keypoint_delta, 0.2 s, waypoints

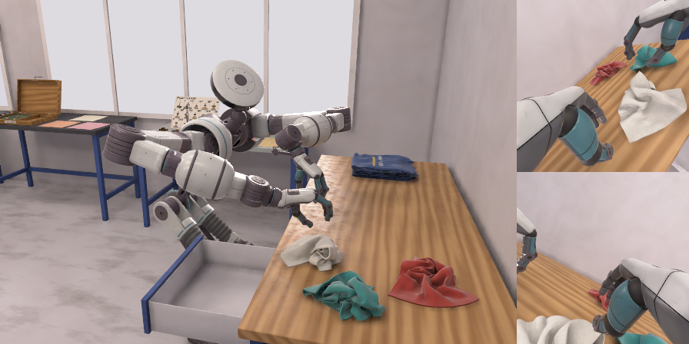R 202 611 1349, 54 83 16, 84 -53 -8, 44, tips 21 26 153, 30 90 154, 6 90 154. L 202 626 1596, 0 100 0, -82 0 57, 45, tips 21 -26 153, 30 -90 155, 6 -90 154. Base. Camera 1587, 0 31 95, 100 0 0

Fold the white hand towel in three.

R509521495506498502510492486t500500500 L500500500504500497496500503t500500500i500500500m500501500 B500500500
